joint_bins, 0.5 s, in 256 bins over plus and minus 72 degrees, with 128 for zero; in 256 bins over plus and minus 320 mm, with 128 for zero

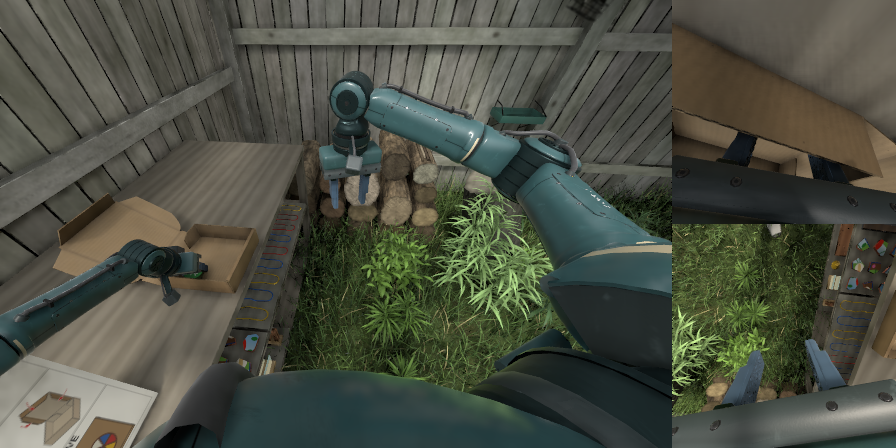R joints 79 44 -68 97 84 -106 59, 481 -224 1082, 0 -1 -100, 16 99 -1, 50. L joints 62 28 -83 63 56 -46 29, 641 181 841, 48 -12 -87, 24 97 0, 52. Torso joints 474. Base. Camera 105 -33 1407, 67 -29 -69, -39 -92 0

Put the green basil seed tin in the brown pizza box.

128 128 128 128 128 128 128 117 128 128 128 128 128 128 128 181 128 128 128 128
